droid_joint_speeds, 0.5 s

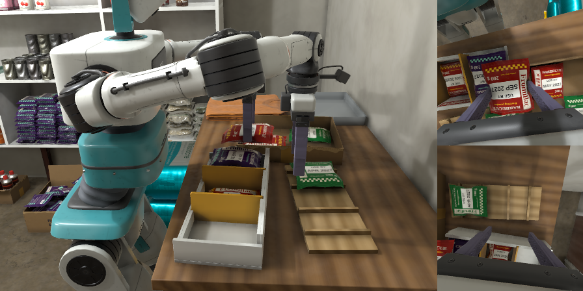R joints 110 30 -103 95 -73 86 70, 470 -120 168, 0 0 -100, -12 -99 0, 102. L joints 88 40 -78 120 93 -100 72, 372 139 139, 0 1 -100, 15 99 1, 97. Torso joints 348. Base. Camera 307 -918 560, -2 91 -40, 100 1 -3

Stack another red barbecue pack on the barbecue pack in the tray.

[0.00, 0.00, 0.00, 0.00, 0.00, 0.00, 0.00, 0.20, 0.06, -0.91, -0.10, -0.28, -0.03, 0.06, 0.65, 0.26, 0.002, 0.000, 0.000, 0.000]
